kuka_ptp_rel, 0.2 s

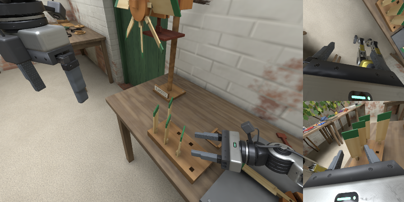R joints 50 48 -78 98 -35 35 -93, 416 -26 143, 5 97 -25, 100 -5 -1, 64. L joints 5 119 23 127 -50 92 -137, 277 294 376, 0 0 -100, 0 -100 0, 110. Torso joints 456. Base. Camera 120 29 540, 73 26 -63, 34 -94 0

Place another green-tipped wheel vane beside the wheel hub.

R: PTP_REL {A1 0.07, A2 -0.63, A3 -0.23, A4 -0.21, A5 -0.26, A6 -0.43, A7 0.19}
